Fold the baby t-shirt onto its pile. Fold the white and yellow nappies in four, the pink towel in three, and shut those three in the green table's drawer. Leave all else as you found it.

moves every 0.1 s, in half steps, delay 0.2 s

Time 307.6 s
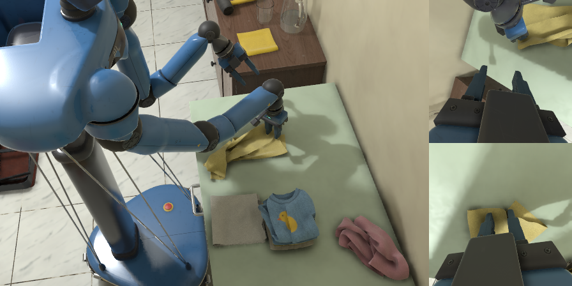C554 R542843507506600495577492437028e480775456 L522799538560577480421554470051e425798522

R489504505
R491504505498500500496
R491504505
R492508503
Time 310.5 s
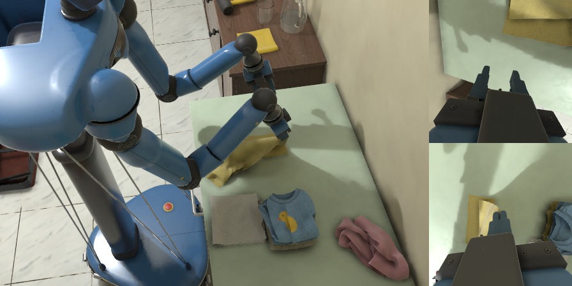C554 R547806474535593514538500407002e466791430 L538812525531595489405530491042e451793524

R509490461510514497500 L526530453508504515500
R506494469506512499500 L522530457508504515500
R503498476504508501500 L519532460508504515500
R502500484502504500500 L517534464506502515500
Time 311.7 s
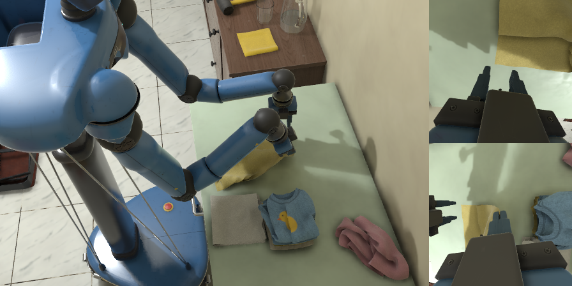C554 R550803460539590518522510403002e464793425 L548828506505600501400505499039e468786515

hold
L502516498500498502500
L502532498499496504500
L504540499499496504500
L504540499499498504500
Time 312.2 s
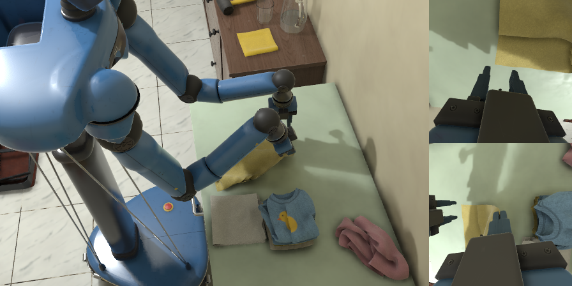C554 R550803460539590518523510403002e464793425 L548829506504600500400504499039e468786515

L504538497499498504500
L503532496499496504500
L500516498
L500504500
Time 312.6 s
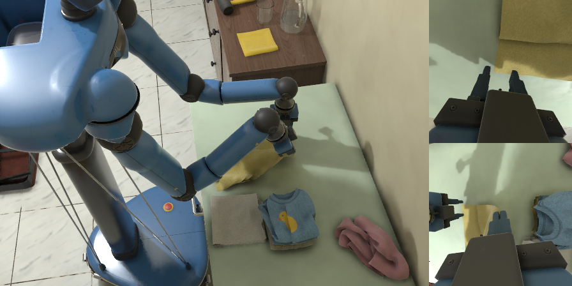C554 R550803460539590518523510403002e464793425 L549838505501600500400501497039e470784515

hold
hold
L500508500
L500518500
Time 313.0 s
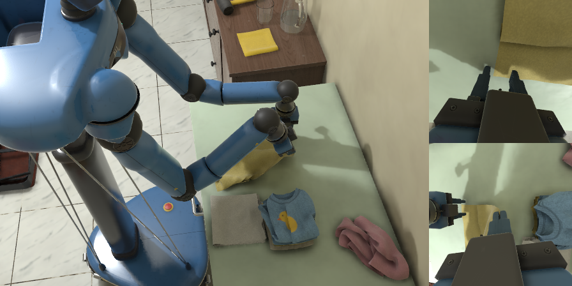C554 R550803460539590518523510403002e464793425 L549841505500600500400500495039e470784515

L500516500
L500510500
hold
L500502500500500500497
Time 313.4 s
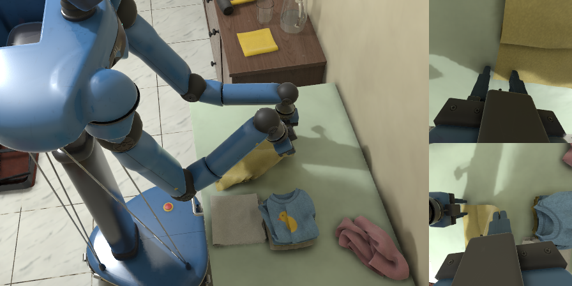C554 R550803460539590518523510403002e464793425 L550844505500600500400500495039e470784515

L498502500
L498502500500500500491
L496502499
R500500500 L494502499500500500491
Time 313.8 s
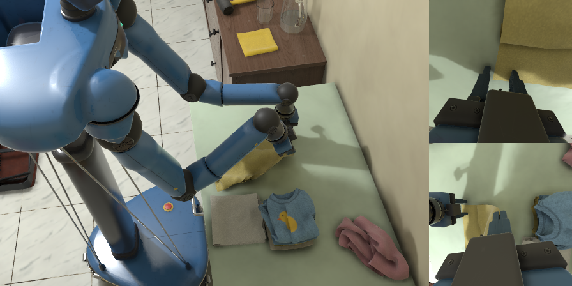C554 R550803460539590518523510403002e464793425 L549844505500600500400500495031e470784515

L492502499
L490502501500500500490
L488502500
L490502501500500500495
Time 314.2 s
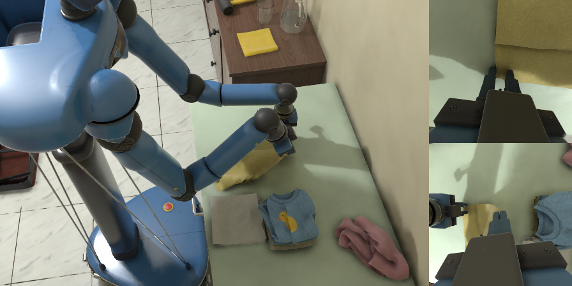C554 R550803460539590518523510403002e464793425 L548844505500600500400500495015e469785515

L490502499
L492502499500500500495
L492502499
L494502501
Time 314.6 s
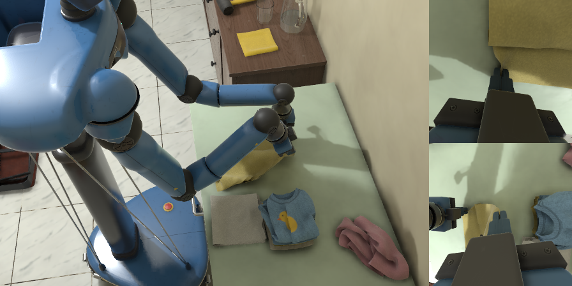C554 R550803460539590518523510403002e464793425 L546844505500600500400500495002e467786515

hold
hold
L498502500
hold
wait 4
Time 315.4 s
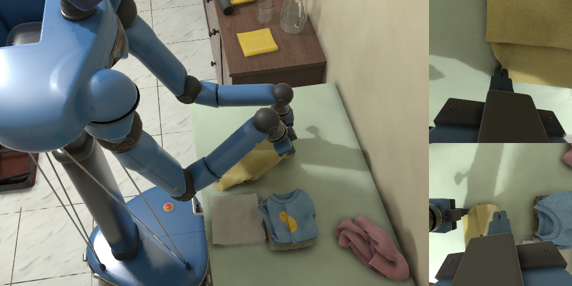C554 R550803460539590518523510403002e464793425 L545844505500600500400500495002e466786515

R502496502500502498500 L499476510501500492500
R501490504502504498500 L497446520502498486500
R501486506503504496500 L499430526502498482500
R501486508501502494500 L498430528503498480500
R501486508501502494500 L498432532503498478500
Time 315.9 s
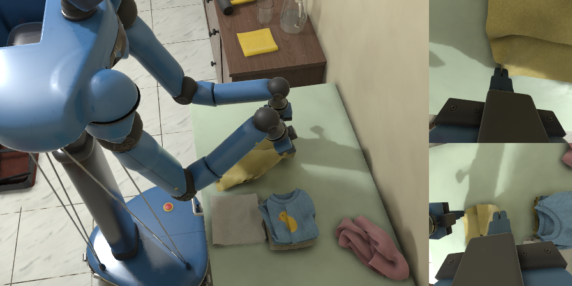C554 R550802460540590518521510403002e464793425 L545836508507600501400507495002e463788516

R503484508501504494500 L499434536503498478500
R504482513501504490500 L499438538503498476500
R502480514502504488500 L498438542503498474500
R502478514500504488500 L498438544503498474500
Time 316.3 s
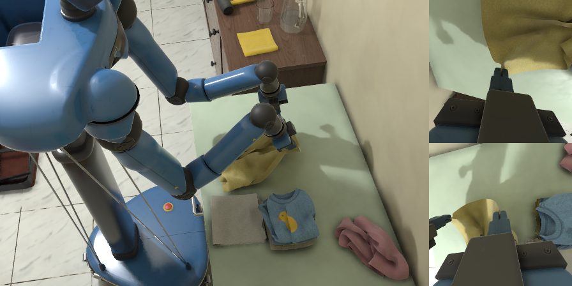C554 R551798463546587518519510402002e464793426 L545820516526597503404526494002e455792519

R502474514500504488500 L498438542503498474500
R504472515500502488500 L499438540503498474500
R505472511500502488500 L499438538501498476500
R507468511502504486500 L503436535501496476500
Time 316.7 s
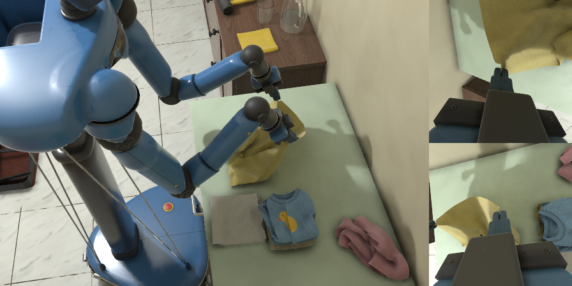C554 R552792466554582516518508402002e463793428 L544806526544590506411545493002e449794521

R507464509502504484500 L504434533503496478500
R507460509502504484500 L502432531503498480500
R507458509500504484500 L504432531501498480500
R511454508500504484500 L506432529501498480500
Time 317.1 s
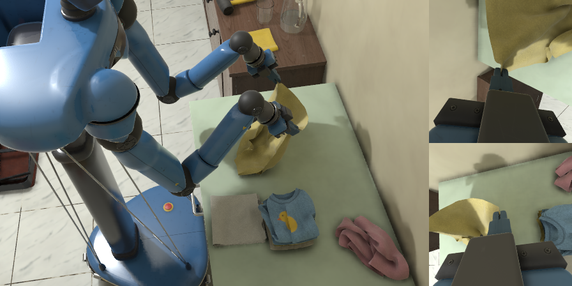C554 R553785468564576516516507402002e463793429 L545791533558581508420559492002e449794523

R511450508502502484500 L507432525501498480500
R509448507502502484500 L507432521500498482500
R510448503502504484500 L508432517502500482500
R512446504502504484500 L508432513502500484500
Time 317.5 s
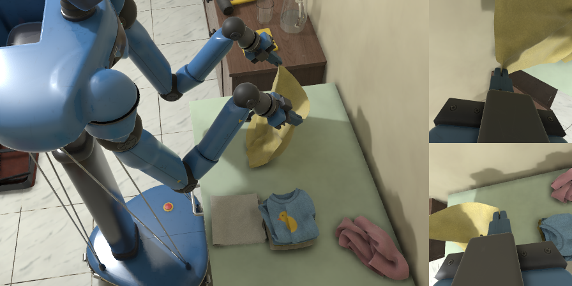C554 R555775470571568515515506401002e464792431 L546778538568573509428569491002e450793525

R512442504502502484500 L509430511502500484500
R512436504500502484500 L511430508502500484500
R512434504500502484500 L511432508502500486500
R514434502502502486500 L511432508502500486500
